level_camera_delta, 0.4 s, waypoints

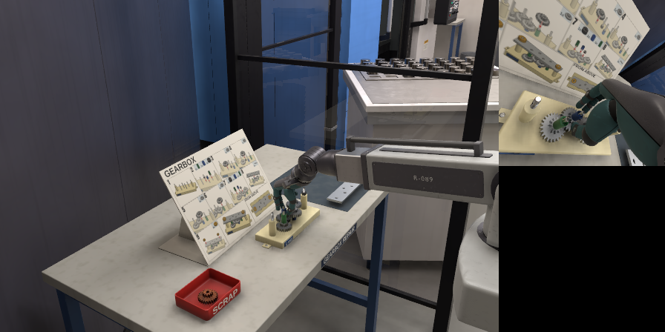R 88 705 1302, 0 100 3, -57 -3 82, 27, tips 15 27 121, 24 70 123, 6 69 123, -9 31 74, -19 33 66. Base. Camera 778, -1 39 92, 100 3 0

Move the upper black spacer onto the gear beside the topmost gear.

R500489499t500500500i500499500m500500500r500500503l501500504
